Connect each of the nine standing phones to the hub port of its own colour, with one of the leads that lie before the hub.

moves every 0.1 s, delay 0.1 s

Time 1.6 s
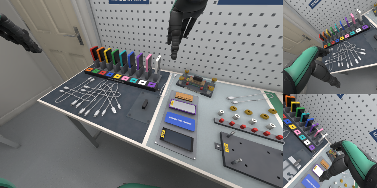C545 R524530333500600500514500599096t515488623i521606624m504606625r487607622l472604602e594510273 L420526311500600500487500401096t515512623i521394624m504394625r487393622l472396602e372532241 E508535

hold
Rm500498500
Ri498500500m500481499r500489501l500498501
Ri496500500m500456485r500458494l502476507
Ri495500500m502445462r502437467l506446496
Rm502460457r503450448l507440468
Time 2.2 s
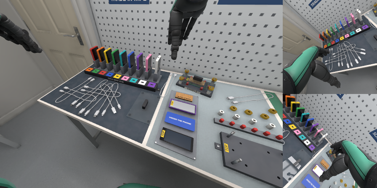C545 R524530333500600500514500599085t515488623i518605624m504571617r487576620l473588608e594510273 L420526311500600500487500401096t515512623i521394624m504394625r487393622l472396602e372532241 E508535

Ri498500500m502483470l505463455
Rr501497480l501490465
Rm500499494l500500486
Rm500500495r500501495l500501494
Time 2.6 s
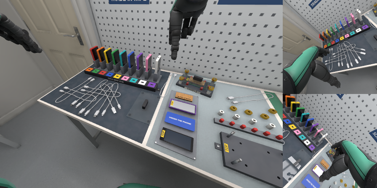C545 R524530333500600500514500599072t515488623i515605624m506543579r490539570l478538564e594510273 L420526311500600500487500401096t515512623i521394624m504394625r487393622l472396602e372532241 E508535

Lm500502500
Rr500500498 Li498500500m500519499r500511501l500502501
Rr500500499 Li496500500m500544485r500542494l502524507
Li495500500m502555462r502563467l506554496
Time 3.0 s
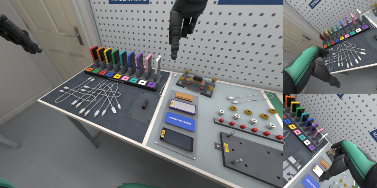C545 R524530333500600500514500599072t515488623i515606624m506543574r490540567l479539560e594510273 L420526311500600500487500401096t515512623i520394624m504407625r487401622l472398603e372532241 E508535

Lm502540457r503550448l507560468
Li498500500m502516470l505537455
Lm501504487l501510465
Lm500501494l500500486
